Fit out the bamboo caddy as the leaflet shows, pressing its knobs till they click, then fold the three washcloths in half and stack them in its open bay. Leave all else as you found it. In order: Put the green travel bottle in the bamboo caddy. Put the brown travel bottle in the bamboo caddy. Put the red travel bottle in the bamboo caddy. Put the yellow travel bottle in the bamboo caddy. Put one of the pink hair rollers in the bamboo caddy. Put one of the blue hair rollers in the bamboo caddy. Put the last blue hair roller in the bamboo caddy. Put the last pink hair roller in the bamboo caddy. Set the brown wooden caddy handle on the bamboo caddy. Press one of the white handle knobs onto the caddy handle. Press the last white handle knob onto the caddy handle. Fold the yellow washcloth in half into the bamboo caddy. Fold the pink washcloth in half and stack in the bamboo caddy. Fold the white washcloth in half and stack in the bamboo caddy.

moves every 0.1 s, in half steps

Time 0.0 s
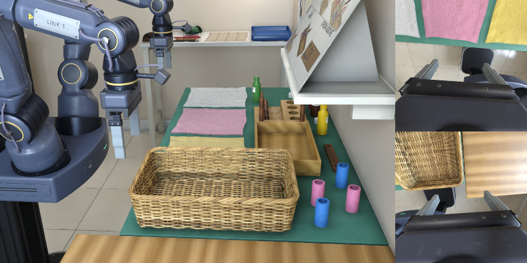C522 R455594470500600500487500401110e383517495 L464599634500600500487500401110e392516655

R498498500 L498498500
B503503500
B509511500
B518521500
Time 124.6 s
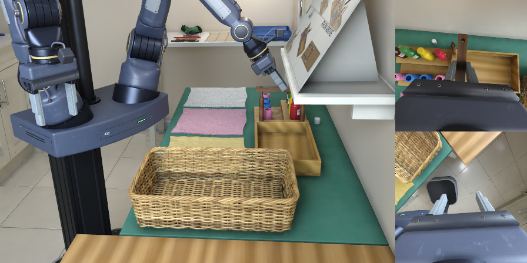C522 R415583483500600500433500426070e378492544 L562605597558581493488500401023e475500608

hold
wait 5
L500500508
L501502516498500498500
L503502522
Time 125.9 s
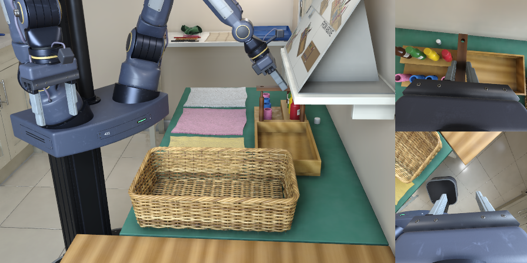C522 R415583483500600500433500426070e378492544 L564607603558581492488499401023e479499614

L500502506
hold
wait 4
L498500502
L498502502
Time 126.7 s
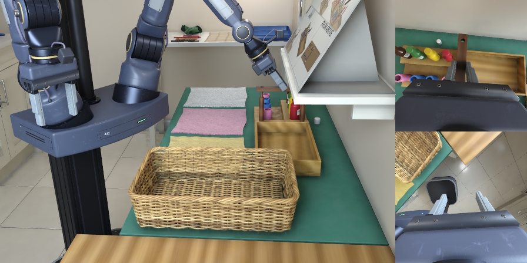C522 R415583483500600500433500426070e378492544 L564607604558581492489499401023e480500615

L500506502
L500508502
L498508502
L498508502
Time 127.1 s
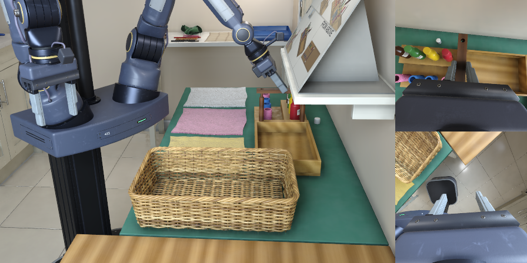C522 R415583483500600500433500426070e378492544 L564609604558581492489499401023e481500615

L498508502
L498512502
L498514500
L500512500
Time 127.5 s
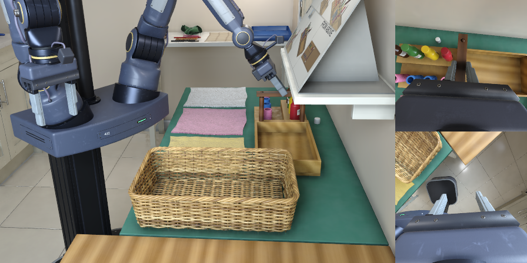C522 R415583483500600500433500426070e378492544 L564612604558581492489499401023e483501614

L498508502
L498504502
L498502502
hold
L498502502
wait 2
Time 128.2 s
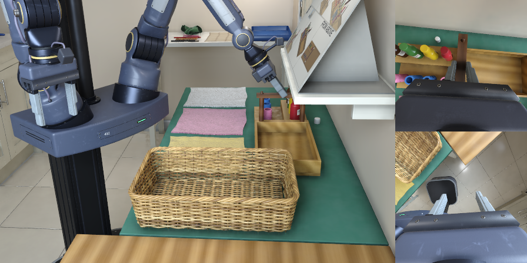C522 R415583483500600500433500426070e378492544 L564613604559581492489499401023e485502614

L498502502500500500517
hold
hold
hold
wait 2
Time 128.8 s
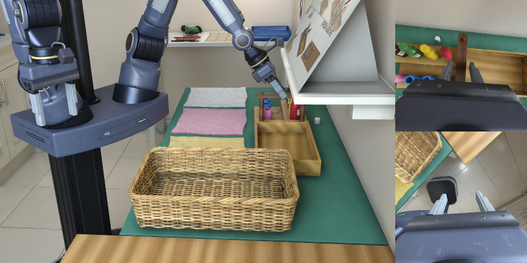C522 R415583483500600500433500426070e378492544 L564614604558581492489499401040e485502614

hold
hold
L496488502
L494476506
L495464512500500502500
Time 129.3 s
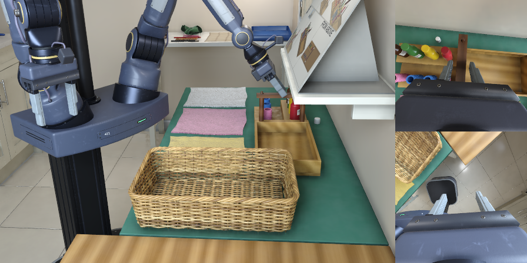C522 R415583483500600500433500426070e378492544 L563611604559581492489499401040e483501615

L503460518502500506500
L529472531501500514500
L552488544503502524500
L566498557505502528500
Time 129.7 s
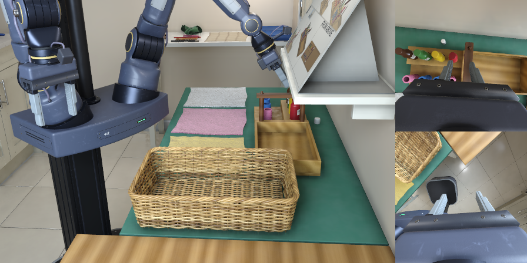C522 R415583483500600500433500426070e378492544 L569606610550586493488499401040e484500620

L569500559505500530500
L568506555505500530500
L564512549503502528500
L558528541503502526500
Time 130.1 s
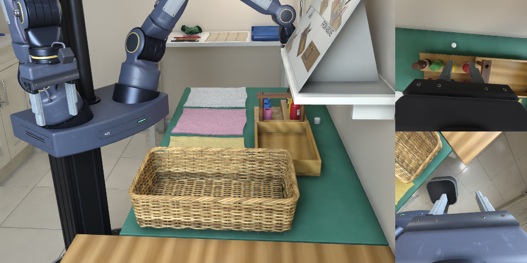C522 R415583483500600500433500426070e378492544 L584607622529596496487500401040e500510622

L553542528503500522497
L549552520503500520500
L543556518501500518500
L531562513501500514500
